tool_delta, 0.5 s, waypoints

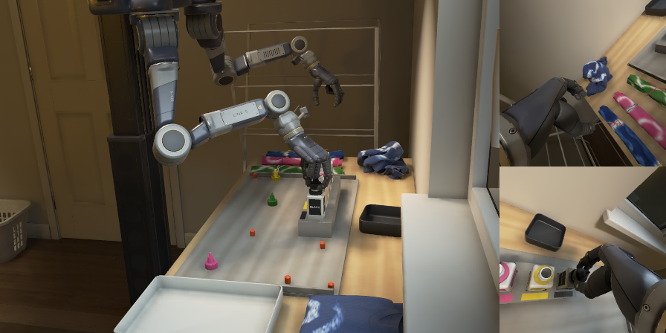R 151 524 1400, 0 100 1, 79 1 -61, 22, tips 15 27 124, 24 64 126, 6 65 125, -10 43 56, -22 42 51. L 268 447 2052, 0 100 0, -89 0 47, 60, tips 15 -9 124, 24 -84 125, 7 -84 125, -10 -40 66, -22 -39 60. Base. Camera 674, -2 32 95, 100 5 0

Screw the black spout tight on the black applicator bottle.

R499500501499499567485t504529489i497482494m500487495r500501500l501499500 L499499501500500500501t500500500i500500500m500500500r500500500l500500500 B500500500
